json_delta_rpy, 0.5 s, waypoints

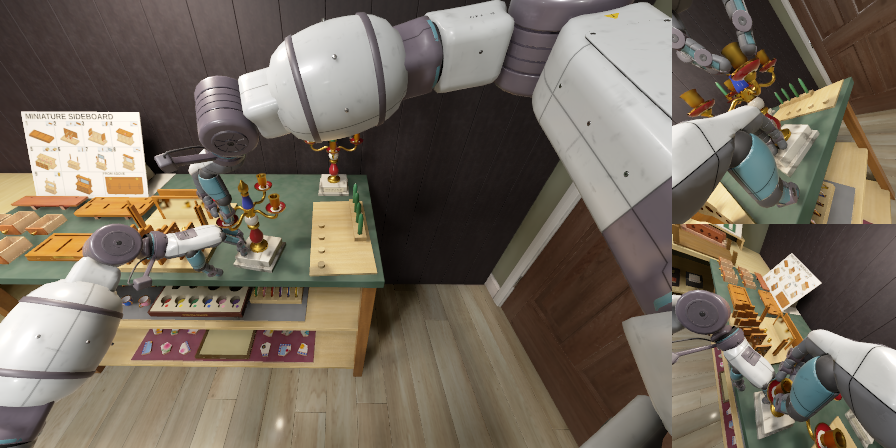R 733 10 225, 0 -1 -100, 94 33 -1, 20, tips 22 38 153, 34 78 154, 8 78 154. L 770 40 43, 13 -34 -93, -30 88 -36, 61, tips 22 -17 153, 30 -99 154, 6 -99 154. Base. Head -24 40. Camera 217 -35 561, 70 -32 -64, -41 -91 0

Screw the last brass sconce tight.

{"right": {"position": {"x": 3.1, "y": -1.3, "z": -1.0}, "rotation": {"roll": 0.9, "pitch": -0.4, "yaw": 39.4}, "thumb": {"thumb_x": -0.3, "thumb_y": 0.5, "thumb_z": -0.1}, "index": {"index_x": 0.0, "index_y": -0.2, "index_z": 0.0}, "middle": {"middle_x": 0.0, "middle_y": -0.3, "middle_z": -0.1}}, "left": {"position": {"x": -0.5, "y": 0.1, "z": -16.5}, "rotation": {"roll": 2.0, "pitch": 1.8, "yaw": -0.1}, "grip": 0.49, "thumb": {"thumb_x": 0.0, "thumb_y": 0.6, "thumb_z": 0.0}, "index": {"index_x": 0.0, "index_y": -0.2, "index_z": 0.0}, "middle": {"middle_x": 0.1, "middle_y": 7.1, "middle_z": 0.9}}, "base": {"forward": -0.1, "left": -0.1, "turn_left": 0.0}}
